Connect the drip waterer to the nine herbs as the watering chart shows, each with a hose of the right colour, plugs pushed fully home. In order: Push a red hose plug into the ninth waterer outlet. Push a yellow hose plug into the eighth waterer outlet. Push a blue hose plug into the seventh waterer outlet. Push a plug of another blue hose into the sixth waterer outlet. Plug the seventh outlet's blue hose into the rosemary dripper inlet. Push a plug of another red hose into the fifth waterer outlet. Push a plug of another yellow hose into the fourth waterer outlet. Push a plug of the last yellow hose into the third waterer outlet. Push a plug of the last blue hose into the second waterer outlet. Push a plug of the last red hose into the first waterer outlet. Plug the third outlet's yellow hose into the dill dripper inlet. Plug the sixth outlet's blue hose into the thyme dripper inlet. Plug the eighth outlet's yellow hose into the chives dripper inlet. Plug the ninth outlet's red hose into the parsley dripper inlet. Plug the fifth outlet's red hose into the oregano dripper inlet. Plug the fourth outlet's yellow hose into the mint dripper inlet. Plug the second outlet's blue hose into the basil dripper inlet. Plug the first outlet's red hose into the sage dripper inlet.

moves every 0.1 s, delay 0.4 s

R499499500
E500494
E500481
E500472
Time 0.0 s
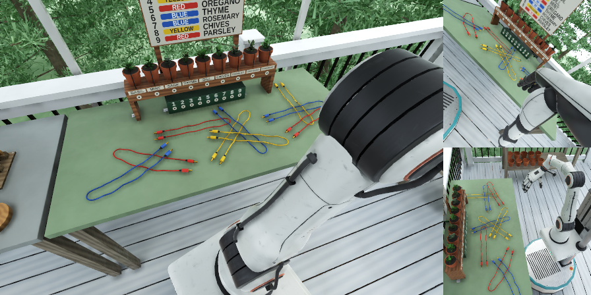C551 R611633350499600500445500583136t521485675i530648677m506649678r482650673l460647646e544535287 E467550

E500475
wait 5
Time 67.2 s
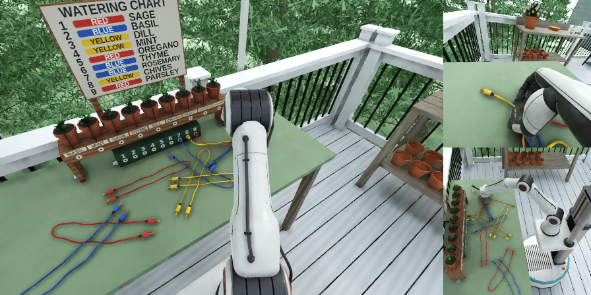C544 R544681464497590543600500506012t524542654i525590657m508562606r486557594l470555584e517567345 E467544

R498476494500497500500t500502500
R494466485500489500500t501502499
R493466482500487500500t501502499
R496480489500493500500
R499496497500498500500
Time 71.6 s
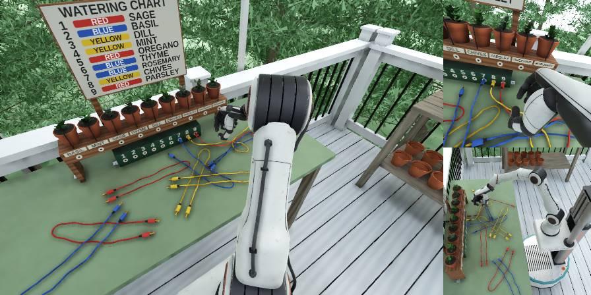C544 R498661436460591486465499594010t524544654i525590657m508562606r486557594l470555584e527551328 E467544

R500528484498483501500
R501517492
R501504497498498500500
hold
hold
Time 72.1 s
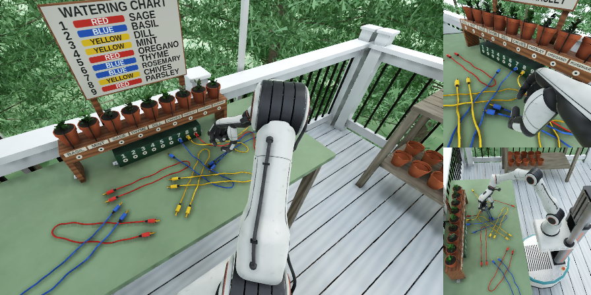C544 R499668420472591468424499565010t524544654i525590657m508562606r486557594l470555584e530557335 E467544

hold
R497502489500493500500
R493505479500485499500
R491507476500482499500
R492507476499482500500
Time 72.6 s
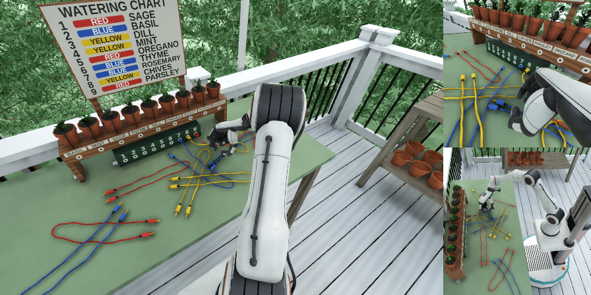C544 R499673417474590464419500559010t524544654i525590657m508562606r486557594l470555584e531561339 E467544

R492506476499483500500
R493506478499484500500
R495507486499489500500
R498509494
R500506498
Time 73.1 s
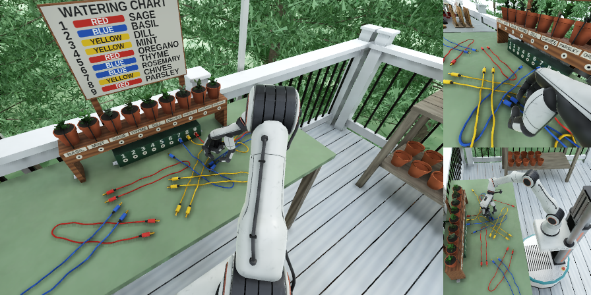C544 R496676406485590459406500535010t524544654i525590657m508562606r486557594l470555584e528562340 E467544

R501503499
R505500499500498500500
R508500498500495500500i500499500
R509500498500495500500
R509501498500495500500
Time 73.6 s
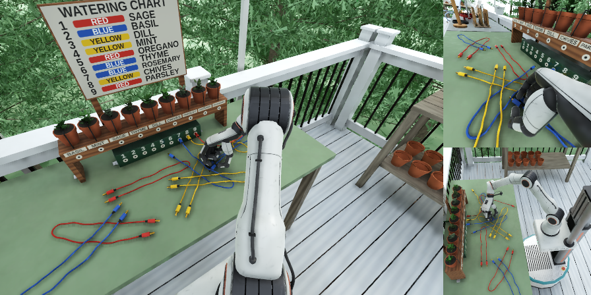C544 R495680402490590457402500522010t524544654i525590657m508562606r486557594l470555584e526564342 E467544

R509501499500494500500
R510502499500494500500
R510503499500494499500
R509504499500494499500
R505505499
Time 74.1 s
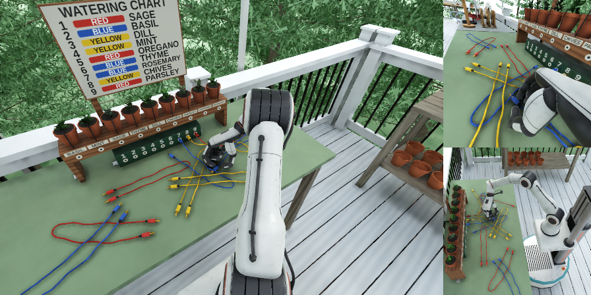C544 R499680401494590457401500514010t524544654i525590657m508562606r486557594l470555584e527566344 E467544

R501503499
hold
hold
R500500499
hold
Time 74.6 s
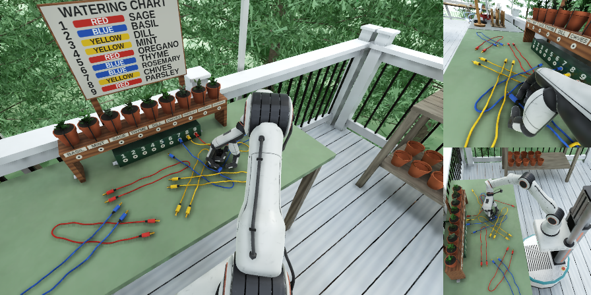C544 R503682402498590456400500505010t524544654i525590657m508562606r486557594l470555584e528570346 E467544

Rt500502500i500497500
Rt500504500i500495500
Rt500504500i500495500
Rt500503500i500495500
Rt500503500i501495500
Ri501495500
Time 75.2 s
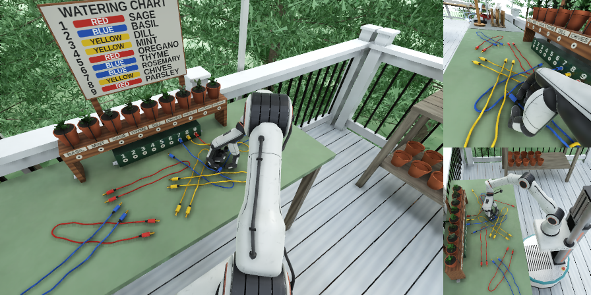C544 R503683402498590456400500505008t525545654i525588657m508562606r486557594l470555584e528570347 E467544

Rt499503500i500495500
Rt499503500i499501500
Rt500504500
Rt500504500
Rt500504500
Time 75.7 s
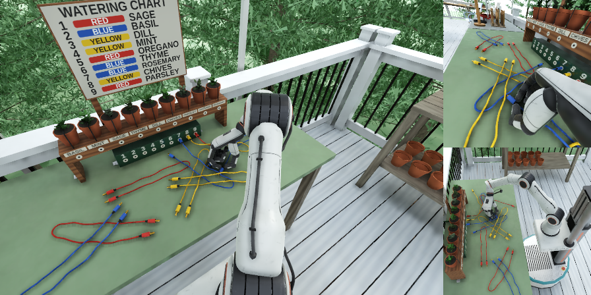C544 R503683402498590456400500505000t525550654i526581657m508562606r486557594l470555584e528570347 E467544

Rt500499500i500499500
Rt500501499i501497499m500500498r500500499l501500499
Rt500502498i501496498m500499495r500500496l501501496
Rt500502499
Rt500501500i500498499m500500495r500500496l501501496
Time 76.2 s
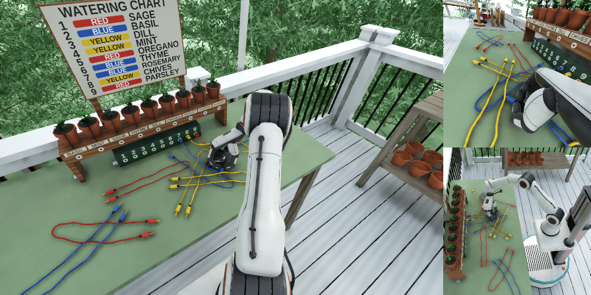C544 R503683402498590456400500505000t525555654i526582657m508562606r486557594l470555584e528570347 E467544

Rm500500496r500501496l500501497
Rm500501496
Rr500502498
hold
Rt500498500i500501500m500500502r500500501l501499501
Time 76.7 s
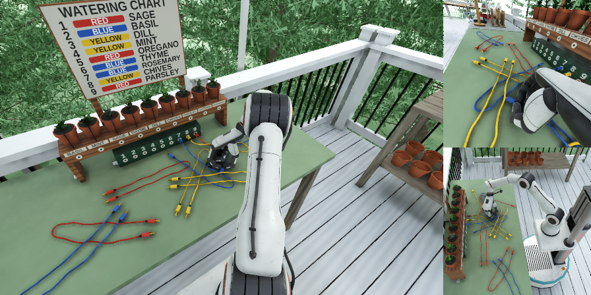C544 R503683402498590456400500505000t525554654i526580656m509561600r486557590l470556580e528570347 E467544

Rt500494500i499505500m500500503r500498504l501498504
Rt500490501i499508500m500500503r500497505l501498504
Rt500491501i499507500m500500503r500499504l500499503
Rt499493501m500500503r500500503l500500502
Ri499503500m500500503l500500502
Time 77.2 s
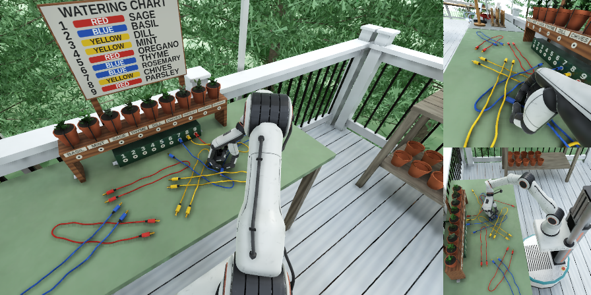C544 R503683402498590456400500505000t525553654i526581656m509562598r486558587l470556579e528570347 E467544

Rm500500503r499501502
Rm500500503
Ri500500501
R500499499t500501500i500501500
R500495499t500504499i500498499m500500499r500500498l500501499
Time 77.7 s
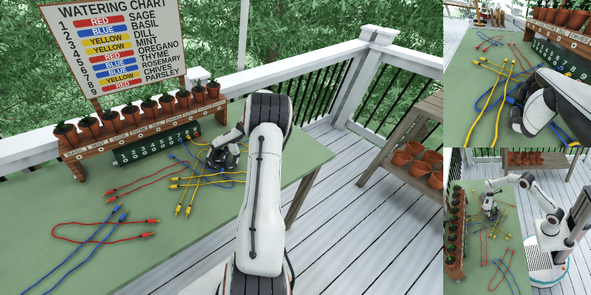C544 R503683402498590456400500505011t525543654i525589656m509562602r486556593l470555584e528570347 E467544

R500492497t500505499i500497499m500500495r500500496l501501496
R499493491r500500496
R499498486t500498501i500500501m500500503r500500502l500500502
R499503490m500500503r500500503l500500503
R500506496m500500503r500500503
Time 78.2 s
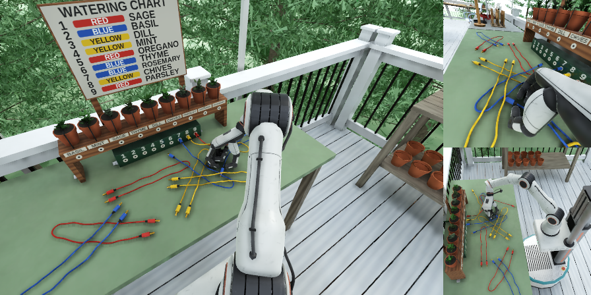C544 R503682402498590456400500505009t524545654i525590656m509562604r486557593l469556584e528569346 E467544

R500505499m500500502l501500501
hold
hold
Rt500503500i500497500
Rt499505500i500495500
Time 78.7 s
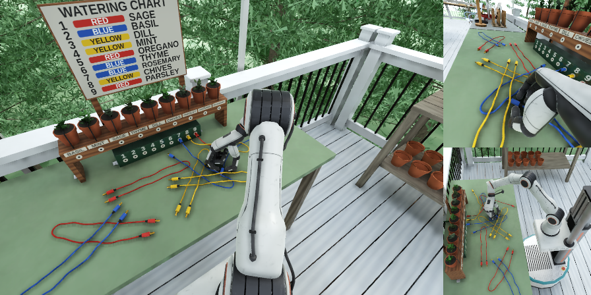C544 R503683398498590456400500505009t524544655i525589657m509562604r486557594l470556584e528567344 E467544

hold
Rt500503500i501495500
Rt500502500i501495500
Rt500502500i501495500
Rt500499499i500499499m500500499r500500499
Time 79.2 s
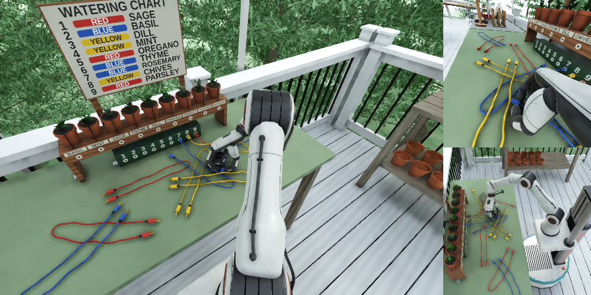C544 R503683398498590456400500505004t524548654i525586656m509562605r486557594l470556585e528567345 E467544

Rt500501498i500498498m500500496r500500496l500500497
Rm500499495l501500496
Rt500504499i500497499m500500495r500500496
Rt500502501i500498500m500500495r500500496l501501496
Ri500499500m500500496r500501496
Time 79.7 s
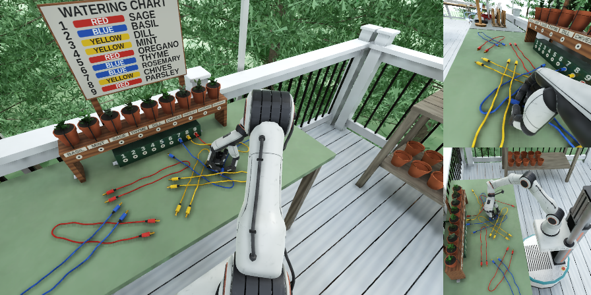C544 R503683398498590456400500505001t525549654i526582656m509562605r486557594l470556584e528567345 E467544

Rm500501497l500501498
Rm500501499r500502498
Ri500498499
Rt501502499i501497499m500500499l500500499
Rt501503499i501496498r499501498
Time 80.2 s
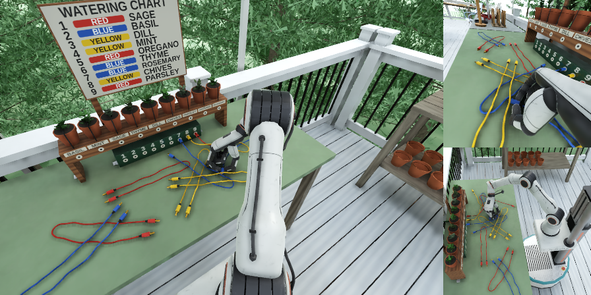C544 R503683398498590456400500505001t524550654i526582657m509562596r486557586l470557578e528567345 E467544

Rm500500498l500501498
Rt500502500i500498499
Rm499500500l501500500
R500499499i500497499m500500502r500500502l501499501
R500495499t501505498i501494497m500500501r500500501
R500491499t501507497i502492496m500501498r500501498l501501499
R500487499t501508497m500501496r500501496l501501497
R500485499500502500500i501493497m500501496l500501497
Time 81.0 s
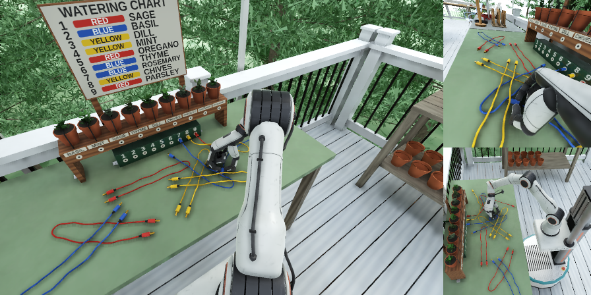C544 R503683398498590456400500505001t525550654i526581656m509562594r486559584l469558576e528567345 E467544

R499480499502511498500m500501497r500501497l500501498
R498476499504521496500
R495473500505525495500t501508496i501492496m500500499l500501499
R490476502505526495500t502510495i502490495
R486478504504526495500t502512495i502489495
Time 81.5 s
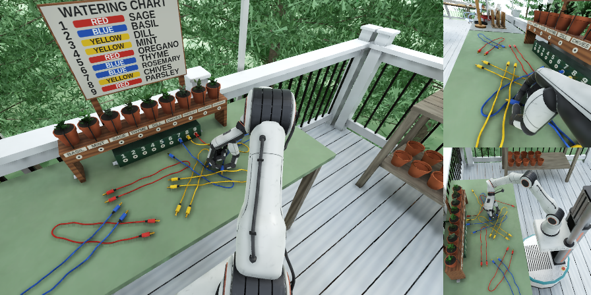C544 R503679398498590456400500506000t524551654i527580656m509563592r486560582l470558574e528565343 E467544

R484479504504526495500t502513494i502487493r499501499
R483480505503526495500t502515493i503485492
R481482505503526496500t503517492i504483491
R479486506503526496500
R477490506502525497500t503518492
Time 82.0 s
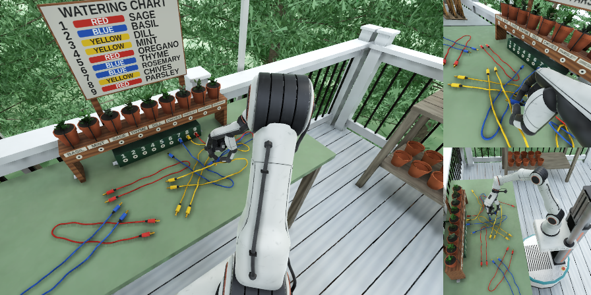C544 R498666400488593466413507549000t524551654i526580656m509564589r486561580l469560573e526548324 E467544

R476492507502526498500i492489494
R477495507503525499500
R479497506503522499500t506518491i494486493
R481499505503520500500i500483490
R483499505503518500500
